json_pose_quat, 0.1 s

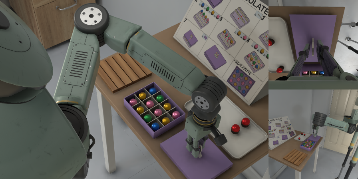R 601 -72 58, 0 0 -100, -100 0 0, 21. Base. Camera 99 -472 1054, 36 53 -76, 82 -57 0
{"arm": {"position": [0.601, -0.072, 0.058], "rotation": [0.001, 0.706, -0.709, -0.001], "gripper": 0.021}, "base": [0.000, 0.000, 0.000]}

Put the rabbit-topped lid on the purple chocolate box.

{"arm": {"position": [0.601, -0.072, 0.040], "rotation": [0.000, 0.705, -0.709, 0.000]}}
